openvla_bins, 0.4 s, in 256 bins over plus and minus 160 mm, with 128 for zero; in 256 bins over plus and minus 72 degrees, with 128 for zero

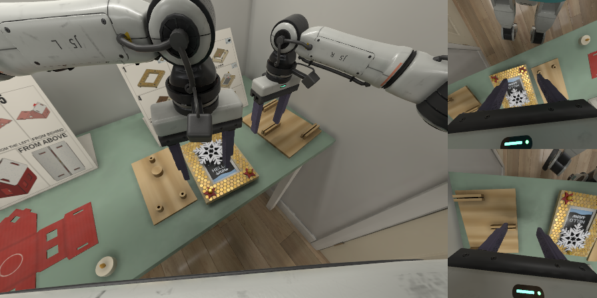R 139 -83 562, 0 62 79, -88 38 -29, 80. L -38 39 371, 0 63 77, -94 26 -20, 80. Base. Head -4 52. Camera 1284, 0 -62 -79

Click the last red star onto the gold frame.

done
